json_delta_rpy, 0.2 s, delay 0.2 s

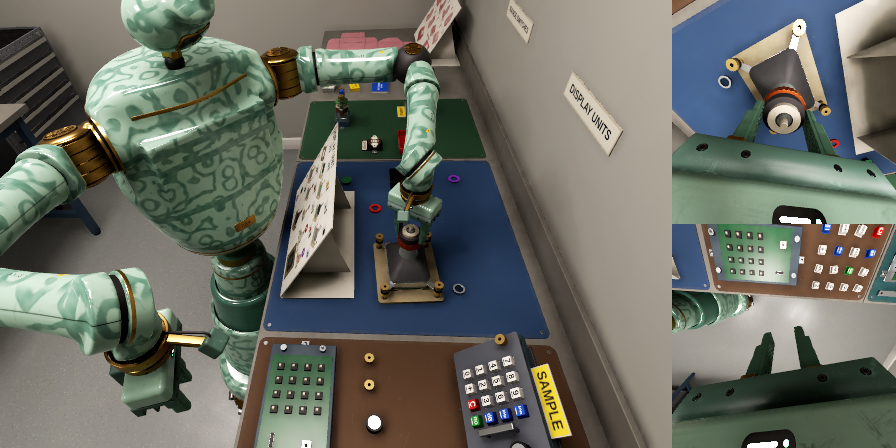R 517 -298 312, 0 0 -100, 88 -47 0, 30. L 456 275 157, 0 0 -100, -98 -18 0, 53. Base. Camera 837 -256 848, -55 44 -71, 66 75 -5

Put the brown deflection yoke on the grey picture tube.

{"left": {"position": {"x": -0.3, "y": 0.6, "z": -11.1}, "grip": 0.40}}
